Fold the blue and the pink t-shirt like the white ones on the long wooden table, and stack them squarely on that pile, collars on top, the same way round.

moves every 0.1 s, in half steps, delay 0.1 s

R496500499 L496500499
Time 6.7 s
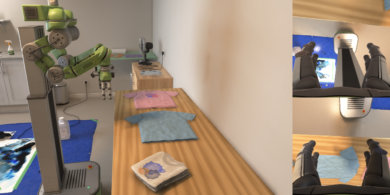C520 R435621595500600500482500598126t518426647i518574647m482574647r482426647e362586585 L416626668500600500518500402126t518574647i518426647m482426647r482574647e343587688

B502498500
B508494499
B516487498
B524480497
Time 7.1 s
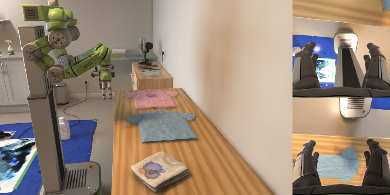C520 R437620594500600500483500598126t518426647i518574647m482574647r482426647e365586584 L418626666500600500518500402126t518574647i518426647m482426647r482574647e347587686

B532473496
B539468495
L502502498 B544463494
B549459494
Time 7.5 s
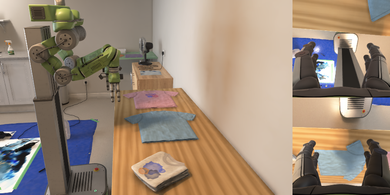C520 R457621579500600500484500599126t518426647i518574647m482574647r482426647e382586573 L440626652500600500516500401126t518574647i518426647m482426647r482574647e365587676

R499500510 B552457494
B554456494
B555455494
B555455494
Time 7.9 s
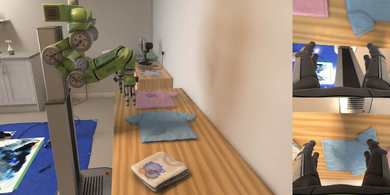C520 R482621564500600500486500599126t518426647i518574647m482574647r482426647e406586559 L466626637500600500514500401126t518574647i518426647m482426647r482574647e391587661

B553456494
B550458494
B546461494
B540466495
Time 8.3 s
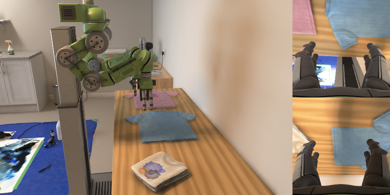C520 R501621550500600500487500599126t518426647i518574647m482574647r482426647e429586544 L486626623500600500513500401126t518574647i518426647m482426647r482574647e415587647

B534472495
B527478496
B520484498
B512490499
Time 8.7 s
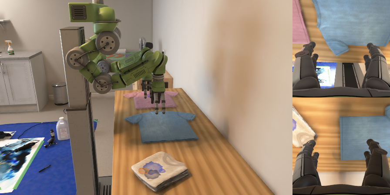C520 R514622540500600500488500599126t518426647i518574647m482574647r482426647e442586536 L500627614499600500512500401126t518574647i518426647m482426647r482574647e430587638

hold
hold
hold
hold
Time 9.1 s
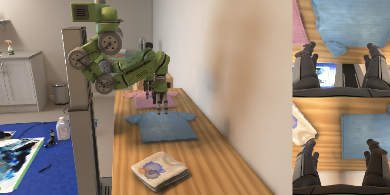C520 R514621540500600500489500599126t518426647i518574647m482574647r482426647e443586535 L500626614500600500512500401126t518574647i518426647m482426647r482574647e431587637

hold
hold
hold
hold
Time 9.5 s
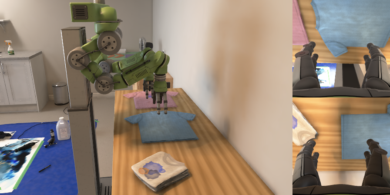C520 R515621540500600500489500599126t518426647i518574647m482574647r482426647e443586535 L501627613500600500512500401126t518574647i518426647m482426647r482574647e431587637

hold
hold
R494502504500494500500t500504500i500496500m500496500r500504500 L492500501500492500500t500495500i500505500m500505500r500495500
R490506503500486500500t500510500i500490500m500490500r500510500 L486502501500482500500t500490500i500510500m500510500r500490500
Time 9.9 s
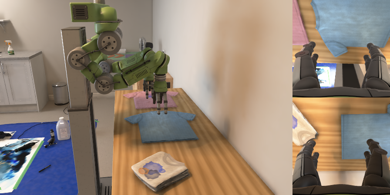C520 R514621540500600500487500599126t518427647i518573647m482573647r482427647e443586535 L500626613500600500514500401126t518573647i518427647m482427647r482573647e431587637

R488508503500482500500t500512500i500489500m500489500r500511500 L482504501500476500500t500488500i500512500m500512500r500488500
R486508505500482500500t500510500i500489500m500489500r500511500 L480506499500474500500t500490500i500511500m500511500r500489500
R484510505500482500500t500507500i500489500m500489500r500511500 L480506501500474500500t500493500i500511500m500511500r500489500
R484510507500480500500t500505500i500489500m500489500r500511500 L480506501500472500500t500495500i500511500m500511500r500489500
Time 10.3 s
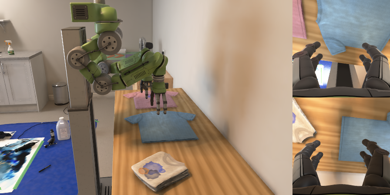C520 R512623541500600500475500597102t518441647i518559647m482559647r482441647e440587534 L496628613500600500531500405101t518559647i518442647m482442647r482558647e428589639

R486512507500478500500t500505500i500489500m500489500r500511500e492500497 L478508501500470500500t500495500i500511500m500511500r500489500e487518507
R486512505500478500500t500506500i500489500m500489500r500511500 L478508501500470500500t500494500i500511500m500511500r500489500
R484516505500476500500t500507500i500489500m500489500r500511500 L478510501500468500500t500493500i500511500m500511500r500489500
R484514507500474500500t500508500i500489500m500489500r500511500 L478510501500466500500t500492500i500511500m500511500r500489500
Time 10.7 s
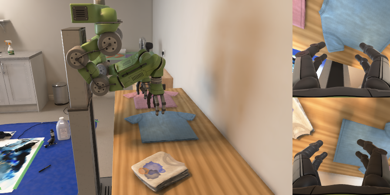C520 R509626542500600500459500591082t518448647i518545647m482545647r482455647e437589533 L492629614500600500551500414081t518552647i518455647m482455647r482545647e424593640

R484518507500474500500t500509500i500489500m500489500r500511500 L478514501500466502500t500491500i500512500m500512500r500488500
R484518505500474500500t500509500i500488500m500488500r500512500 L478514501500464502500t500491500i500512500m500512500r500488500
R484520505500474500500t500509500i500488500m500488500r500512500 L478516501500464500500t500491500i500512500m500512500r500488500
R486520505500474500500t500509500i500489500m500489500r500511500 L478516501500464500500t500491500i500506500m500506500r500494500
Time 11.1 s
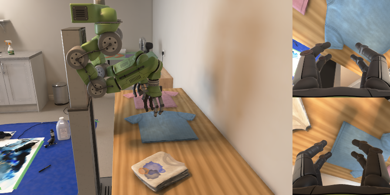C520 R505630543500600500443500582057t518459647i518532647m482532647r482468647e433591532 L487632614500600500571500430056t518541647i518469647m482469647r482531647e421596642

R486520505500472500500t500512500i500494500m500494500r500506500 L478518501500462500500t500488500i500506500m500506500r500494500
R486522505500472500500t500512499i500496499m500496499r500504499 L478520501500462500500t500488500i500504500m500504500r500496500
R484524505500472500500t500504499i500493498m500493498r500507498 L478520501500462500500t500496499i500507498m500507498r500493498
R486524505502472500500t500512496i500479493m500479493r500521493 L478520501500460502500t500486496i500523493m500523493r500477493
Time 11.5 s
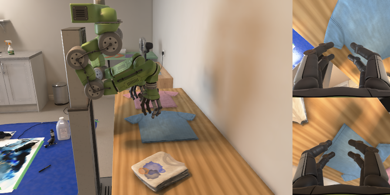C520 R502634545500600500427500569037t518471646i518524646m482524646r482476646e430592531 L483636614501600500588499452037t518528647i518475647m482475647r482525647e418601645

R486524505500472500500t500504500i500501500m500501500r500499500 L480522501500460502500t500498500i500502500m500502500r500498500
R488526503500470500500t500509499i500493498m500493498r500507498 L482524501500460500500t500489498i500510497m500510497r500490497
R488528503500470500500t500498502i500511503m500511503r500489503e490502497 L480524499500460500500t500503502i500489503m500489503r500511503e485510517
R488526503500472500500e492498497 L480524499500460500500i500491502m500491502r500509502e485504517
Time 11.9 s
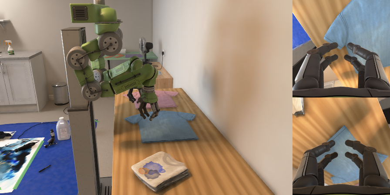C520 R500640545500600500415500552022t518479645i518517644m482517644r482483644e426594530 L479641614500600500598500479019t518520645i518485644m482485644r482515644e415605648

R488526503500472500500 L480524501500460500500
R488528501500470500500 L484524501500460500500
R490528501500472500500 L484524499500462502500
R492528499500472500500 L484526499500462502500
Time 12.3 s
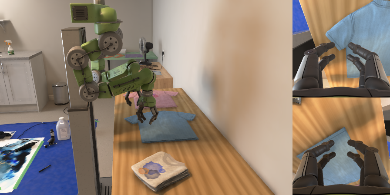C520 R497645546500600500406500533033t518475647i518524646m482524646r482476646e424594529 L475646614500600500600500507033t518525647i518475647m482475647r482525647e412607651

R492528499500472498500 L484526499500462500500e489500517
R492528499500472500500 L486524499500462500500
R492526499500476500500 L486526499500466500500
R492526499502480500500 L488526497500472500500
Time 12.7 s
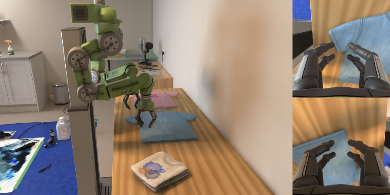C520 R496651546500600500401500514033t518475647i518524646m482524646r482476646e422595528 L472651614500600500594500533033t518525647i518475647m482475647r482525647e410607654

R492528499502484500500 L488526497500478500500e493492518
R494528500500486500500 L488526499500482500500
R496530500500488500500 L488528499500482500500
R496530500500488498500 L492530499500482500500
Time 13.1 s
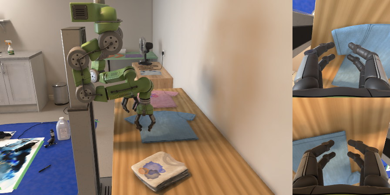C520 R494657546500600500400500504033t518475647i518524646m482524646r482476646e420596528 L470657613500600500589500546033t518525647i518475647m482475647r482525647e408606658

R496528500500488498500 L492530499500484500500
R496528500500488500500 L492528499500486500500
R498526500500488500500 L492526497498486500500
R496526498500490500500 L494526498498486500500
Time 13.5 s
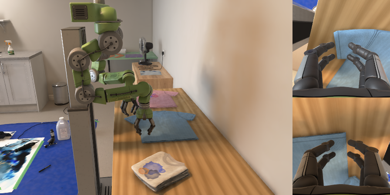C520 R494663546500600500400500495033t518475647i518524646m482524646r482476646e419597527 L468663613500600500583500556033t518525647i518475647m482475647r482525647e408606660

R498524498500490500500 L494526500500486500500
R498522500500492500500e496556498 L496522500500488500500e500498506
R498514500 L498514500
hold
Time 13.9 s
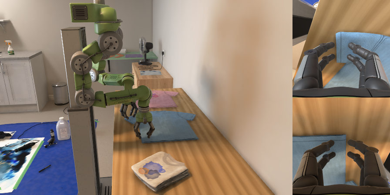C520 R493668546500600500401500489033t518475647i518524646m482524646r482476646e418604527 L467668613500600500578500562033t518525647i518475647m482475647r482525647e407606661

hold
hold
R502506500 L500506498
R504512500 L502512498
R504516500 L502516500
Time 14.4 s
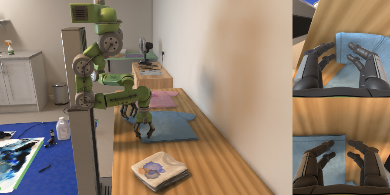C520 R493668546500600500401500490033t518475647i518524646m482524646r482476646e419605527 L467668613500600500578500562033t518525647i518475647m482475647r482525647e407606661

R502518498 L502516500
R502518498 L500516500
R502516498 L502516498
hold
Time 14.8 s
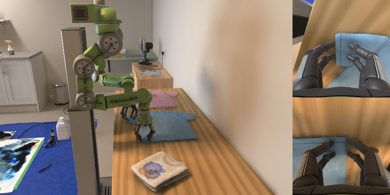C520 R494672545500600500401500490033t518475647i518524646m482524646r482476646e419605527 L467672613500600500578500562033t518525647i518475647m482475647r482525647e408607661

hold
L500502500
R500502500
Rr500499501
R500504500 L500504500
